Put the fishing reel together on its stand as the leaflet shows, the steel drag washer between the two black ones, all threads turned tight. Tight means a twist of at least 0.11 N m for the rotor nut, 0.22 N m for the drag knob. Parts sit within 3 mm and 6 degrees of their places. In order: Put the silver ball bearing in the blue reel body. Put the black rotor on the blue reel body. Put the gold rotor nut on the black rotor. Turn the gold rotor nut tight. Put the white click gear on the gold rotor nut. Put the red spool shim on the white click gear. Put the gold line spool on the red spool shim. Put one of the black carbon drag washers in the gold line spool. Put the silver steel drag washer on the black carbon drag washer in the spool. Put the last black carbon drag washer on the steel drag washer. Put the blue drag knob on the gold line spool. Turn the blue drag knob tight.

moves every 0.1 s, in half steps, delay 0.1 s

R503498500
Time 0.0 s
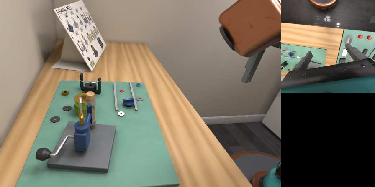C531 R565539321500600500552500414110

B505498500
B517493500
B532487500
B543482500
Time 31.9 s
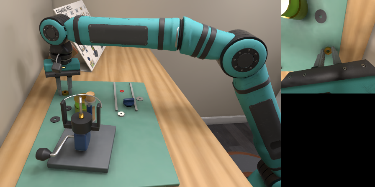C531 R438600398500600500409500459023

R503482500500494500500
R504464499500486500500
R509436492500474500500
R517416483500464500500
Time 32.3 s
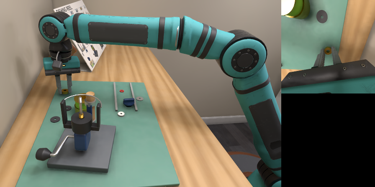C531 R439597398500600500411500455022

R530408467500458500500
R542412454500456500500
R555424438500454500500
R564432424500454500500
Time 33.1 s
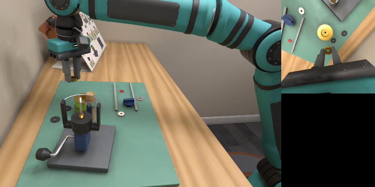C531 R454573378500600500444500417022

R560444407500454500500
R554442406500454500500
R549442403499454498500
R543442403499454498500
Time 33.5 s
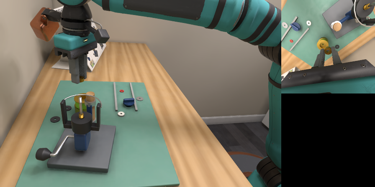C531 R463565363500600501468500405022

R538444402500454500500
R532444402500454500500
R529442402500454500500
R526446401499454498500
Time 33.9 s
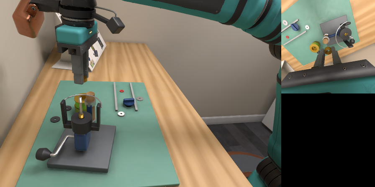C531 R469556347500600501494501400022

R521458408499454498500
R521474419497456500500
R516498444498462501500
R511516467498470501500
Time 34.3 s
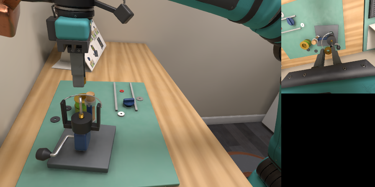C531 R472550332500600500520500402022

R505520488500482500500
hold
hold
R504498499
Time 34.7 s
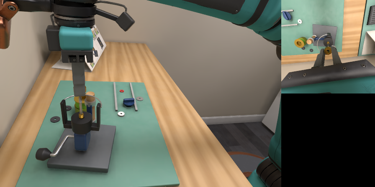C531 R473553330500600500530500405022

hold
hold
hold
R502508499
R502520499
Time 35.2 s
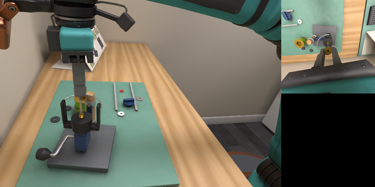C531 R473553330500600500530500405022

R502534499
R502540499
R503546500
R503546500
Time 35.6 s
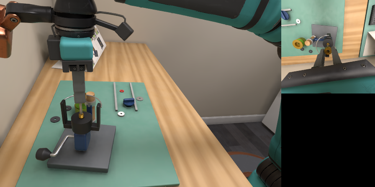C531 R473559330500600500530500405022

R503540500
R503532500
R502522499
R503514500
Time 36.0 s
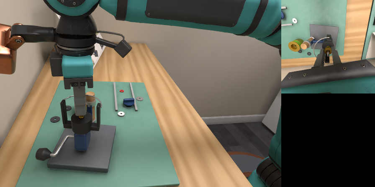C531 R473565330500600500530500405022

R503508500
R503504500
hold
hold
